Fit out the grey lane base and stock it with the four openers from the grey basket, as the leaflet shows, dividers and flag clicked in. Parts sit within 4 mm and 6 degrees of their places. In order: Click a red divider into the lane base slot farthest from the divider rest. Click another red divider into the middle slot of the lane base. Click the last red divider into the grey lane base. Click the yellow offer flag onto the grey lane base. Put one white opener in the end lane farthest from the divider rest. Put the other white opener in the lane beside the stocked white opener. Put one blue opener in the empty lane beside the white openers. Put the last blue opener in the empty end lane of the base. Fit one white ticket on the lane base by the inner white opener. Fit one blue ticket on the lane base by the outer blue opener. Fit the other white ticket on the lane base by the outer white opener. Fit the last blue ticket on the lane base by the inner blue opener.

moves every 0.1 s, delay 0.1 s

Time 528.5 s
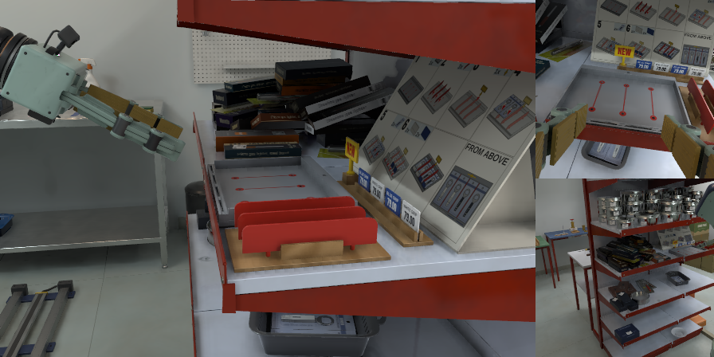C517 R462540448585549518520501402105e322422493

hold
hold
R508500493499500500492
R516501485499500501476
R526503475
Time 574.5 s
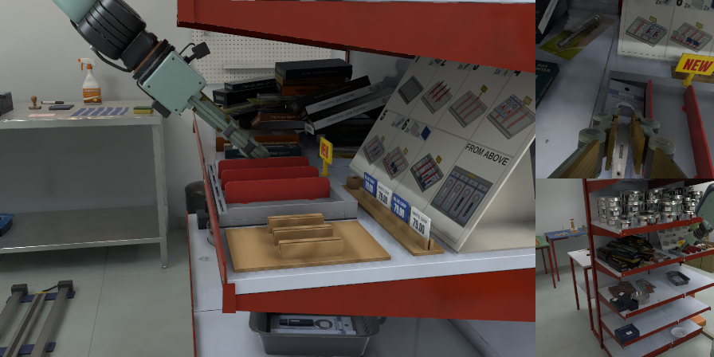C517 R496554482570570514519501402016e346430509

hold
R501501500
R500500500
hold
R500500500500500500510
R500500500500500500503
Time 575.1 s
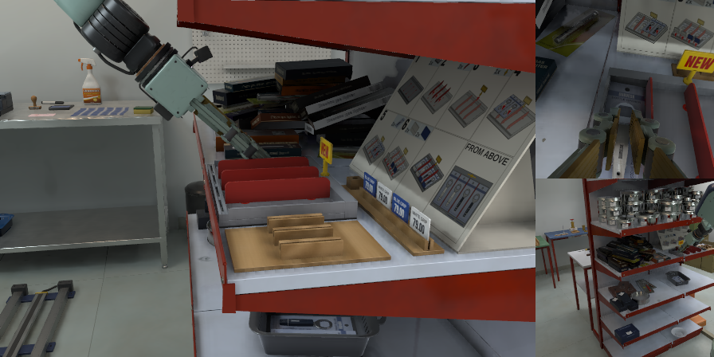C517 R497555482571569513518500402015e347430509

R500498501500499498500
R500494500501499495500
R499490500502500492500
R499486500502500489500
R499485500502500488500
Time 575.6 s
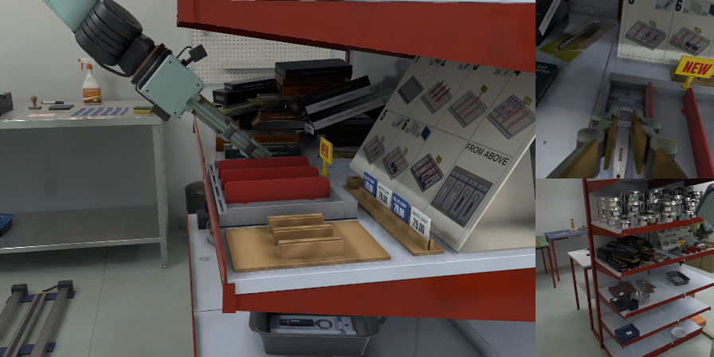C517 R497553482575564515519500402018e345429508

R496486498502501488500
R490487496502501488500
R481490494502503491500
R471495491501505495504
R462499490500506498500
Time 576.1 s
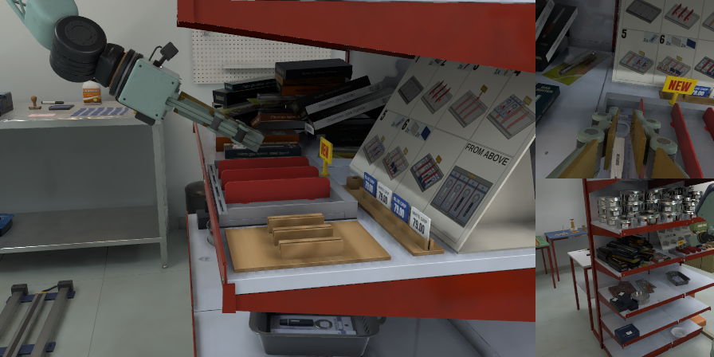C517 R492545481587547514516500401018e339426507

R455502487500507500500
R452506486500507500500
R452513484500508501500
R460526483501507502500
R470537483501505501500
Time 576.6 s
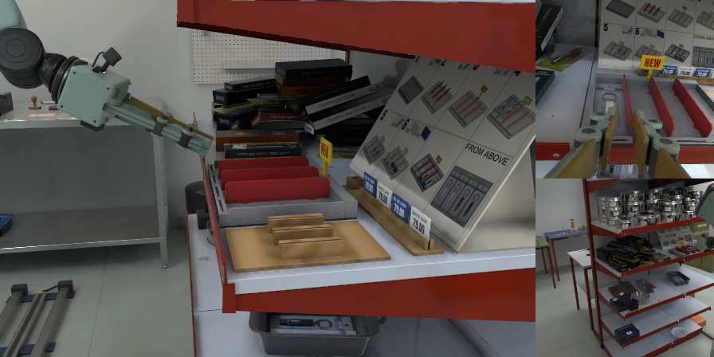C517 R467548473590544501502499400022e326420509

R483548482500503501500
R493552485
R499554486
R500554486
R500554485
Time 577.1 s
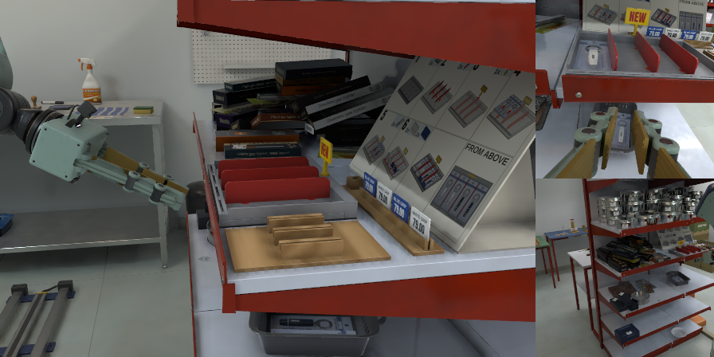C517 R459572464589545497497500400022e338429496

R500553485
R501553486
R502553487
R508552487
R517549489
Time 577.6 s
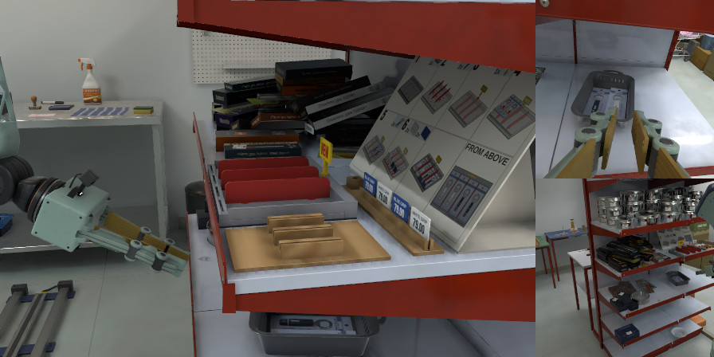C517 R459602456589545497497500400022e358450477

R529542494
R539532499
R547519504
R552509507
R554503510
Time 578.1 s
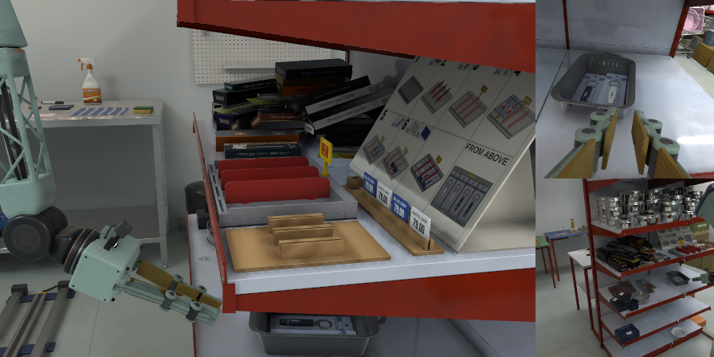C517 R477622453589545498498500400022e375471472

R554500510
R552498511
R550498510
R541497508
R529498506
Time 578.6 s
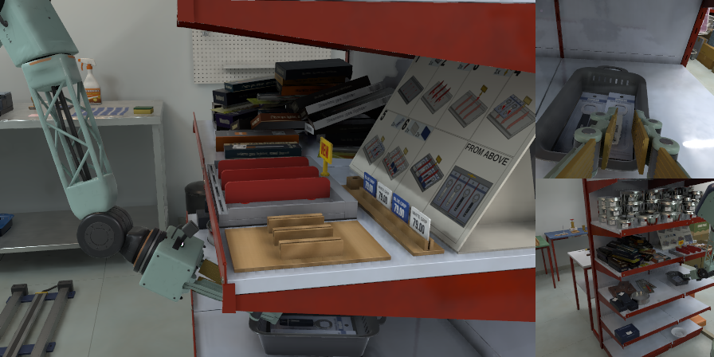C517 R506624459589546498498500400022e387478482

R516498504
hold
hold
hold
R501500500
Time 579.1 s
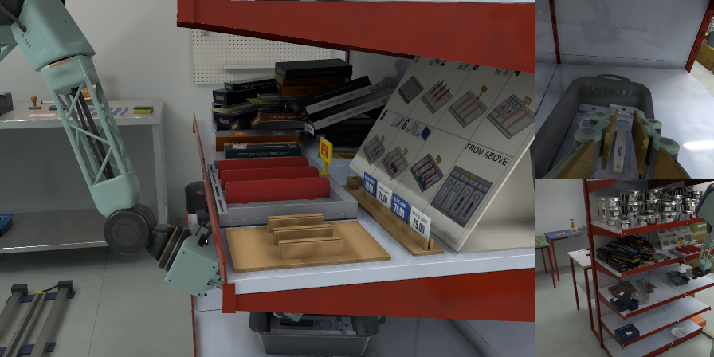C517 R514624460589545497497500400022e390480485

R505504500
R510510500
R513514499
R514516499
R511517499
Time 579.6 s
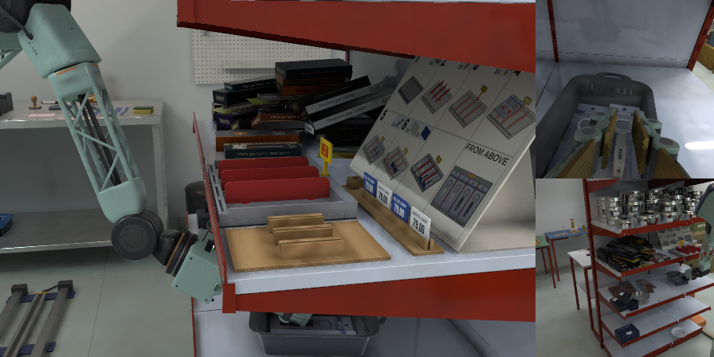C517 R518627460589545497497500400022e393484485

R507517500500501500500
R502514500
R501510500
R500506500
R500503500
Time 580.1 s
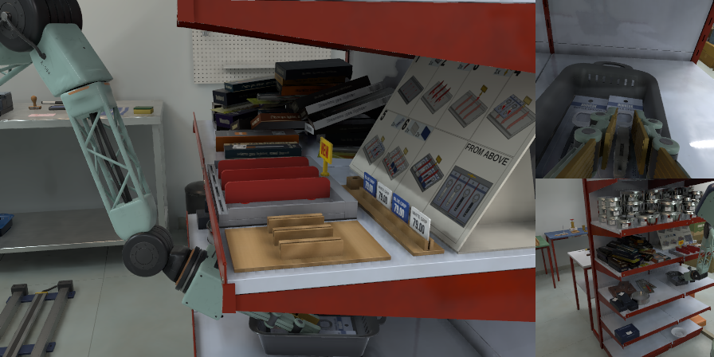C517 R521635460589545497496500400022e397492485

hold
R499500500500500500477
hold
R500500500
hold
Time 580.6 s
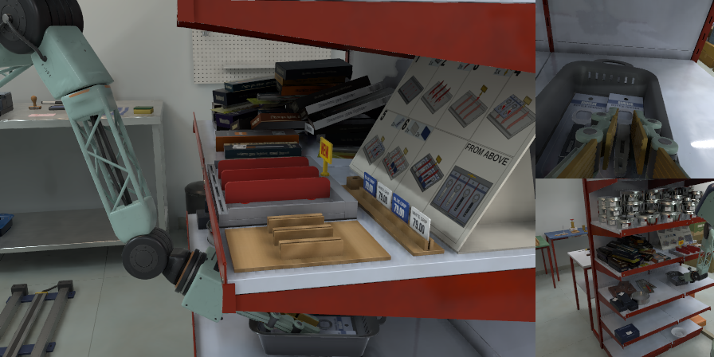C517 R521636460589545497496500400016e398492485

hold
hold
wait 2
R499490500
R498479500
R496471500
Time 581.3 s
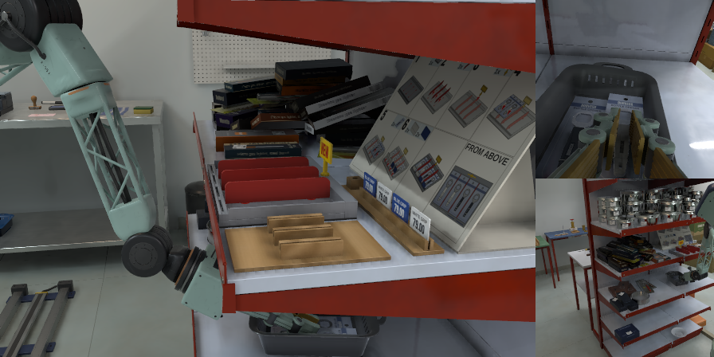C517 R521633460589545496496500400015e397491485

R494470500
R485479499
R477490497
R466497494
R457499493
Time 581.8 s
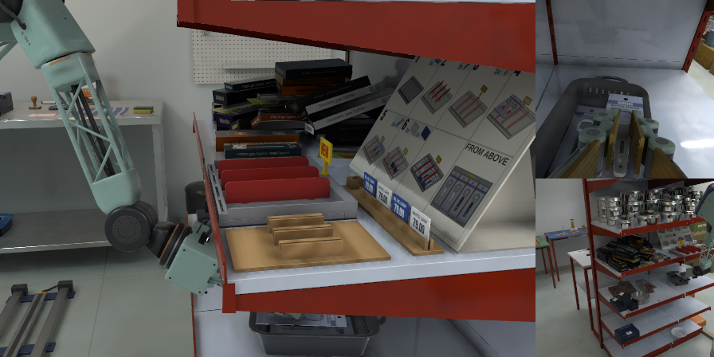C517 R513622459589546496496499400015e390479486

R451500493
R449500492
R448499492
R448500492
R448499492
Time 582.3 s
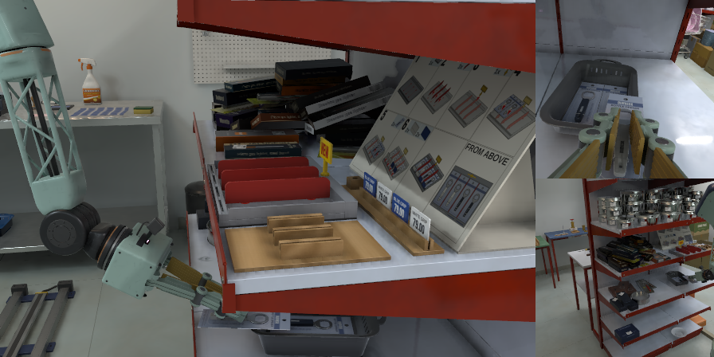C517 R485622455589545495495499400015e380472478

R448499493
R448498493
R449493492
R452483493501498500500
R458473496501496500500
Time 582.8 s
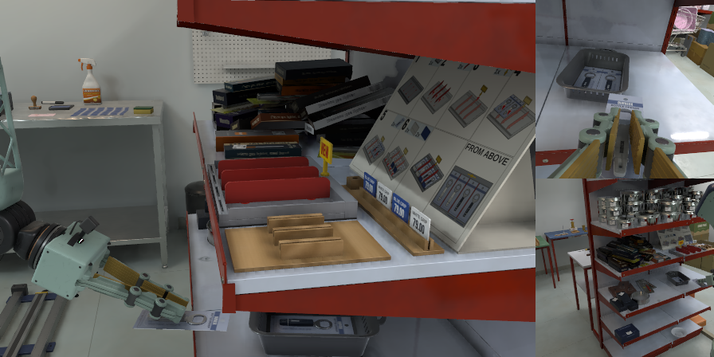C517 R456619451589545496495499400015e367465467

R468462499500495501500
R479454501500495501500
R488449502501495501500
R495447503501495500500
R499447504500495500500
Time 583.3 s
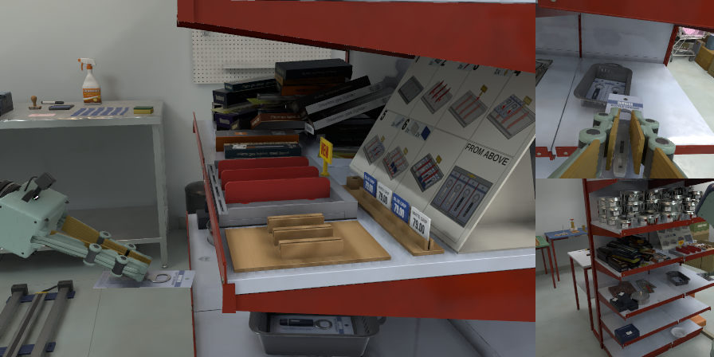C517 R443595451589546502503500400015e345446470

R501446505500495499500
R501446505500495499500
R501447504500496499500
R501447504500496500500
R503448505500495499500
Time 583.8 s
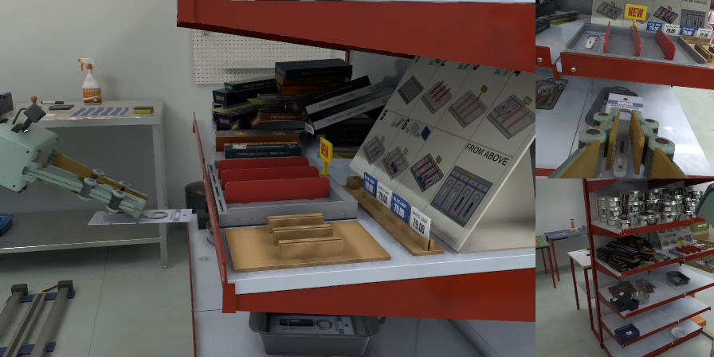C517 R443566453588546509510499401015e326427486

R513452506500495499500
R525458507501496499500
R538473509
R547486510
R552497511
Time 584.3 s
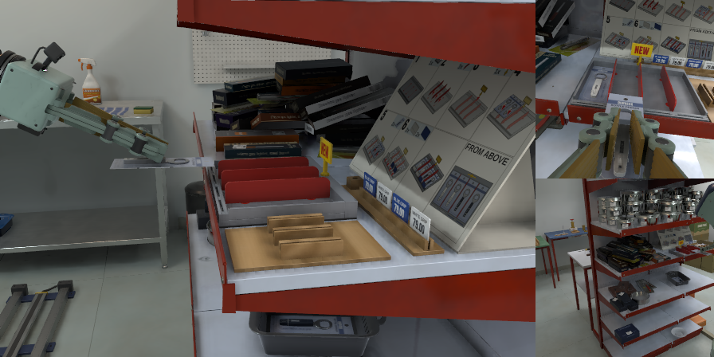C517 R456545457587547516517500402015e318420497

R552501510
R552503509
R552503509
R549503508499501498500
R545503508
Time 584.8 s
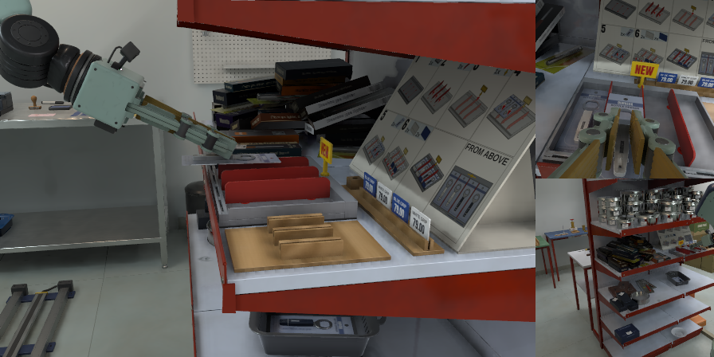C517 R485545463587547516518501402015e335427497

R534502507
R522502505500501498500
R510501502
hold
hold
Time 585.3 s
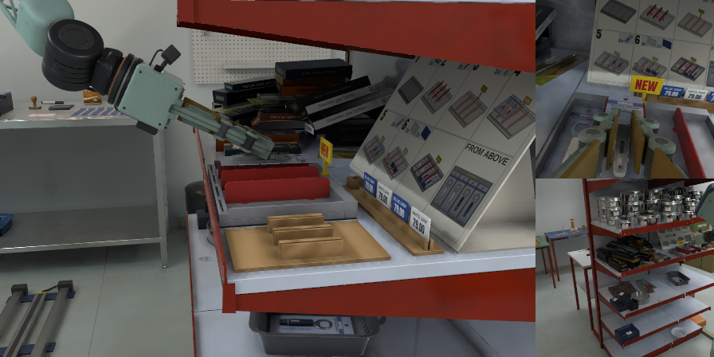C517 R498546465588546515517500401015e345432498

hold
hold
hold
R500501500
hold
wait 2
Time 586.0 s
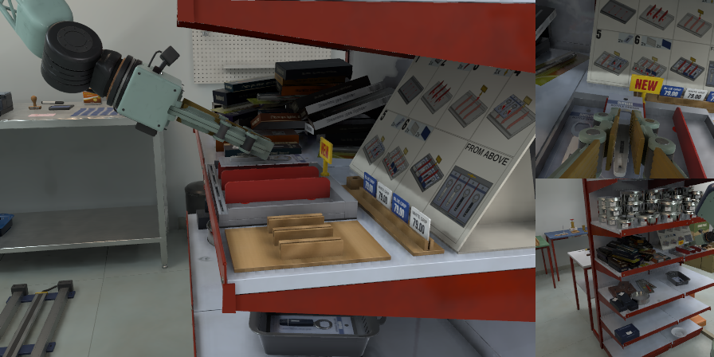C517 R498546465588545515517500401015e345432498

R500503500500500503500
R501506500499500506500
R502509501498500508500
R502509500498500508500
R502509500499500509500
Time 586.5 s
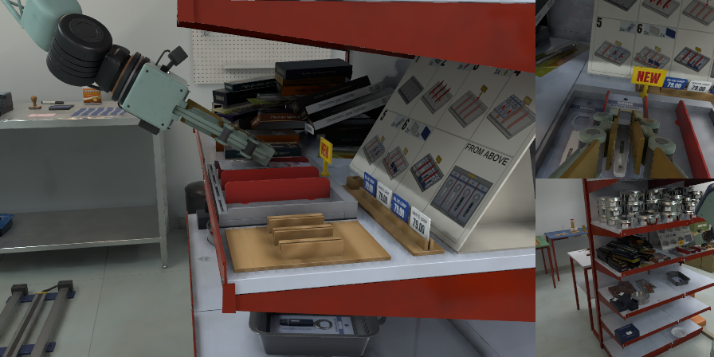C517 R498549465583553515518500402015e346433498

R502508500499500509500
R502509501498500509500
R501509500498500509500
R501509500498501508500
R501507499498501506500
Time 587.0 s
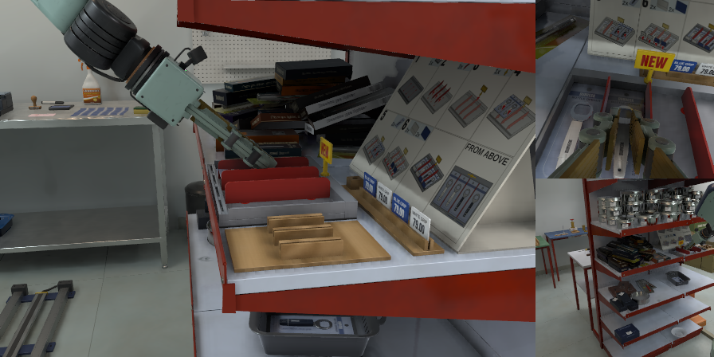C517 R499553465575565514518500402015e349434500

R501504500499500503500
hold
hold
hold
R500500500500500501500
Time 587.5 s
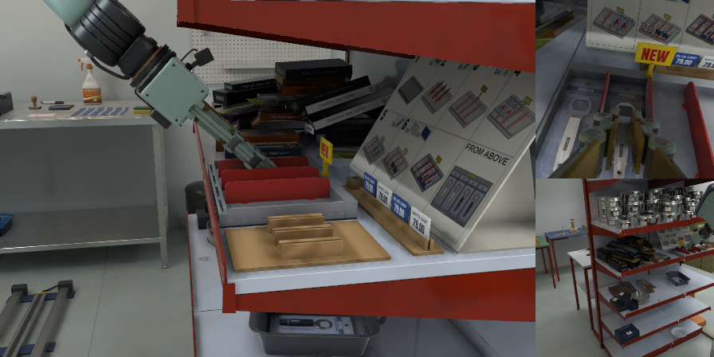C517 R500555465571569513518500402015e350435500

hold
R500500500500500500510
R500500500500500500503
R500498501500500498500
R500494501501500495500
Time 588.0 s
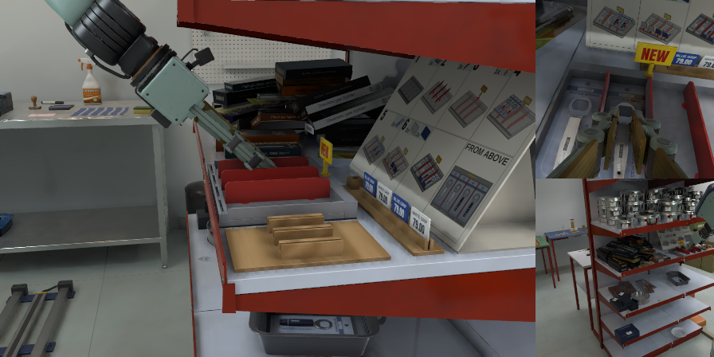C517 R500555465571569513518500402022e350435500

R500489501502500492500
R499486500502500489500
R498485499502500487500
R494485497502500487500
R488486497502501488500
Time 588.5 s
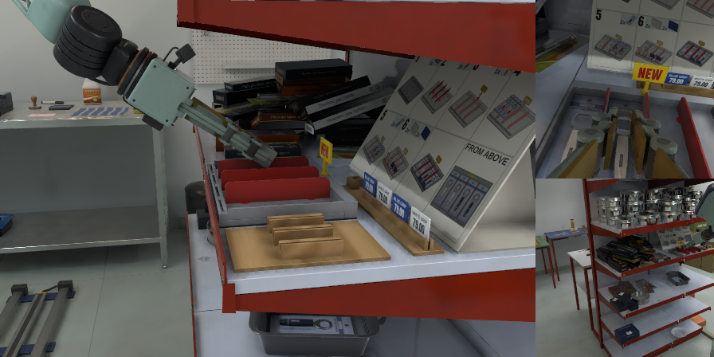C517 R499549465583555514517500401018e346433499

R478490496501503491500
R469496495501505496505
R460500494501506499500
R453502494500507500500
R450508493500508501500
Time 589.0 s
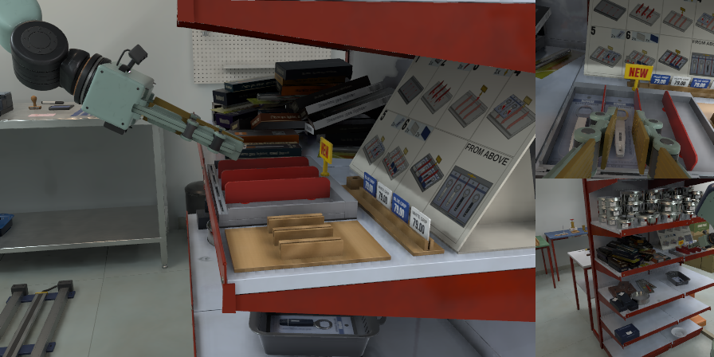C517 R482545462589545507508499400023e336427500

R450516494500507501500
R459530497501506502500
R471542500501504502500
R483552503
R492555504500500501500
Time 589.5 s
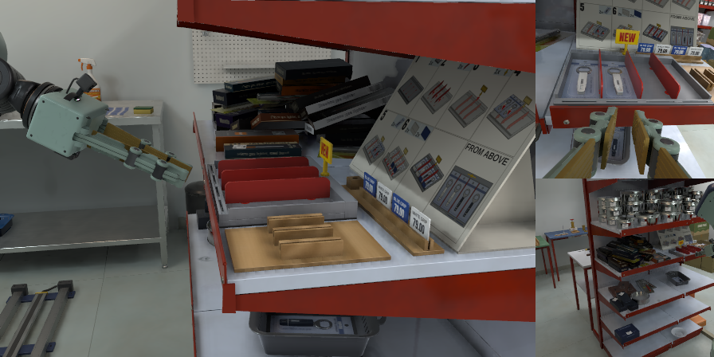C517 R460560460589545497496500400023e329423501

R497556505
R497556505
R496554505
R497554505
R499554505
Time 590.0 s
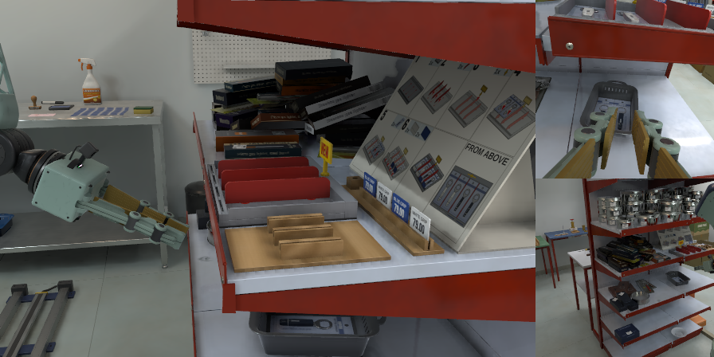C517 R458590463589545497497499400023e349439488

R502555505
R511551507
R522547509
R535537510
R544524510
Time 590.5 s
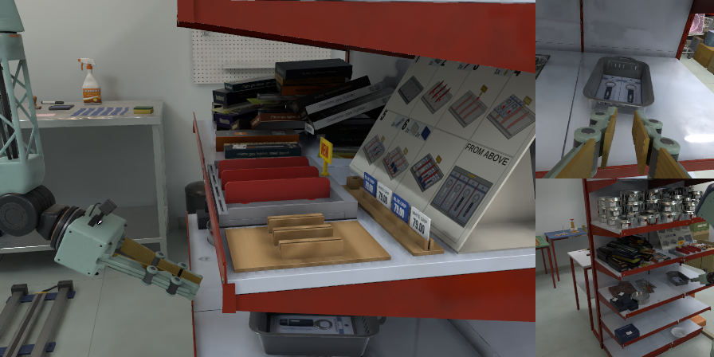C517 R465618467589545497497500400023e371462478

R550512511
R552504510
R553501510
R553499510
R552498510
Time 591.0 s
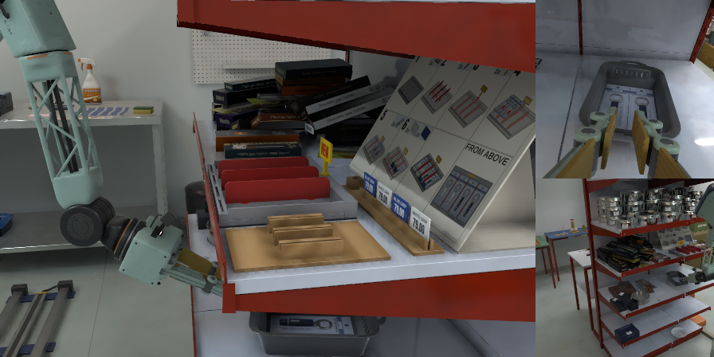C517 R493624472589545498498500400023e385472487

R549498509
R538499507
R525497505
R513497503
hold
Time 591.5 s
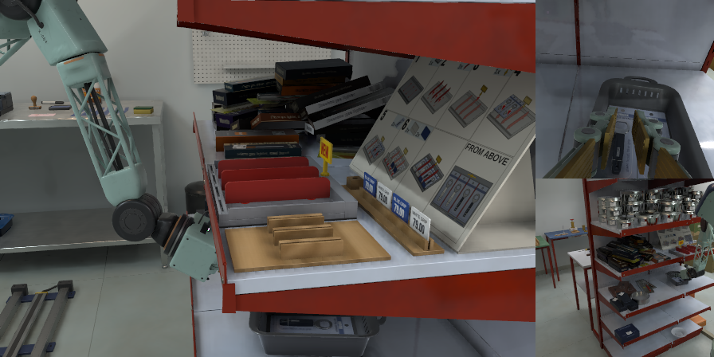C517 R514624476589546497497500400023e393478495

hold
hold
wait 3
R500499500
hold
hold
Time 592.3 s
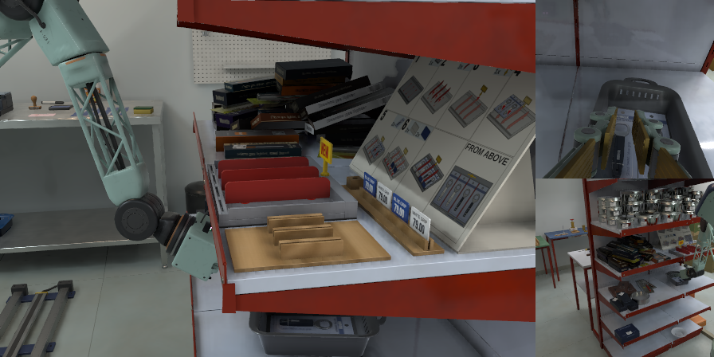C517 R514624476589545497497500400023e393478496

hold
R505506499
R510513499
R513518499
R513518499
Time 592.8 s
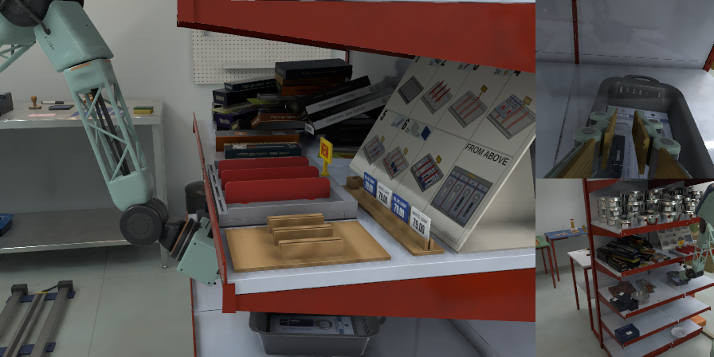C517 R517628476589546497497500400023e395481496

R511520500
R507520500
R503516500
R501512500
R499506500
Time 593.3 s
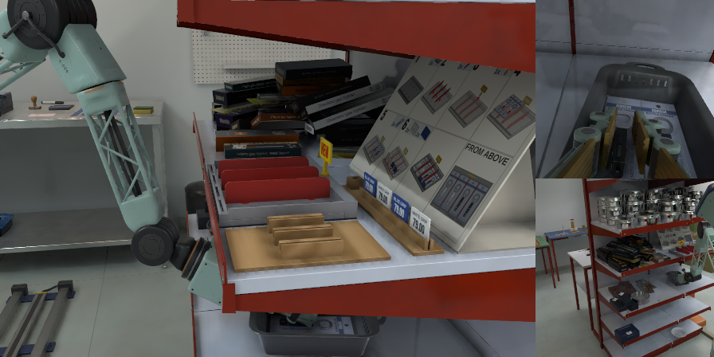C517 R521638476589545497497500400023e401491495

R499503500
hold
R500500501500500500476
hold
hold
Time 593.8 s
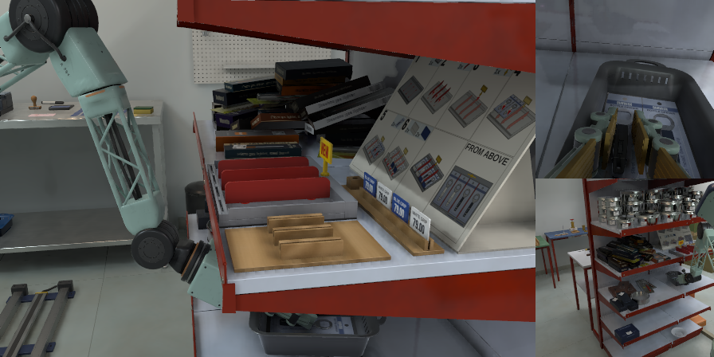C517 R521639476589545497497500400017e401492494

hold
hold
hold
R499489500
R498478500
R497468500
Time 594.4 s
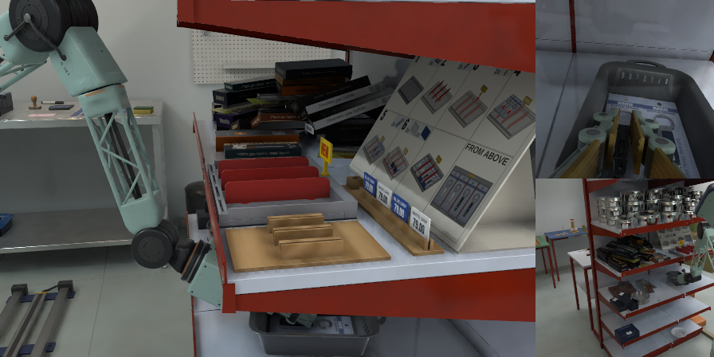C517 R521637476589545497497500400015e401491495

R496466499
R488474497
R479487495
R469494491
R459498488
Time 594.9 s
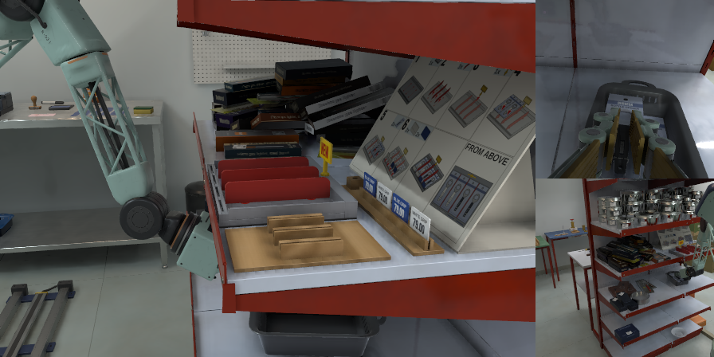C517 R515623475589546497496499400015e393478496

R452499486
R449500485
R448500485
R448500485
R448499485
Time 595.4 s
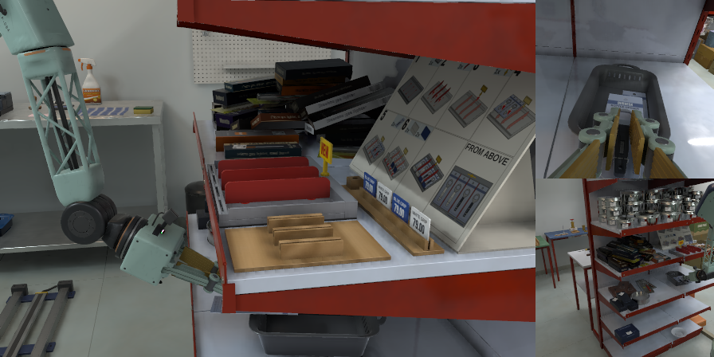C517 R489622467589545496496499400015e383471485

R447499485
R447498484
R449495484
R452488483501498500500
R456478482501497500500
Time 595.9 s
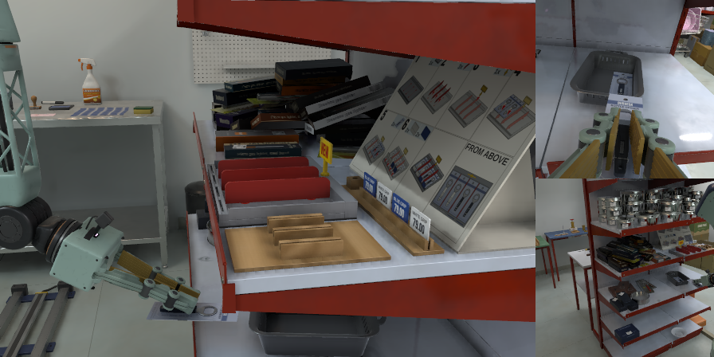C517 R460620459589545496496499400015e370465472

R465466482500496501500
R476457484500495501500
R487450485501495501500
R496447486501496500500
R501446487500496500500
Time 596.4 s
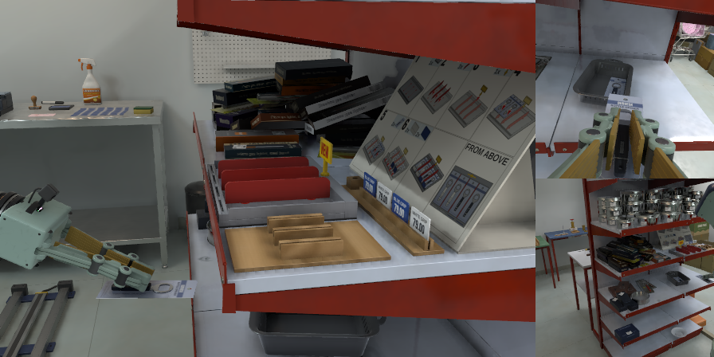C517 R443601450589545502502500400015e347448468

R503446488499496500500
R503445488500496499500
R503446489500496499500
R503447489500496499500
R505447489500496499500
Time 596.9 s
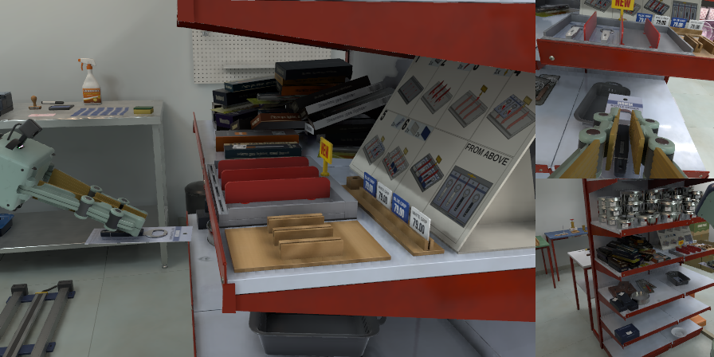C517 R444571443588546509510500401015e327430480

R513449490500496498500
R523454494500496498500
R537469500
R548482505500499498500
R554494508
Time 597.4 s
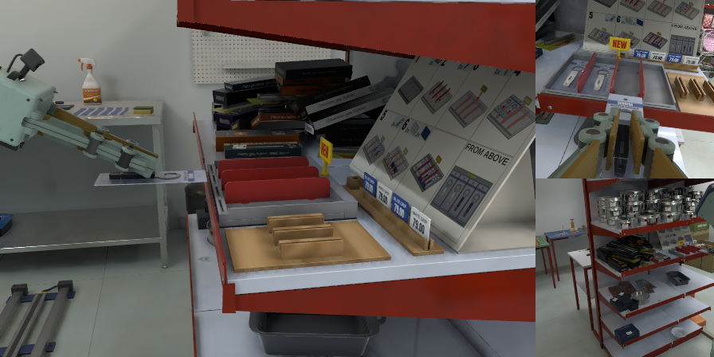C517 R454546440587547516518500402015e321425487

R554500509
R554504510
R553504510
R551503510
R547503509
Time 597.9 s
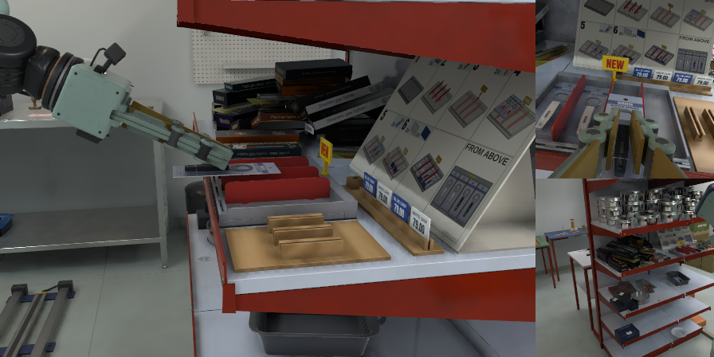C517 R484545445587546517519500402015e338432487

R537503507
R524502505
R511501503
hold
hold
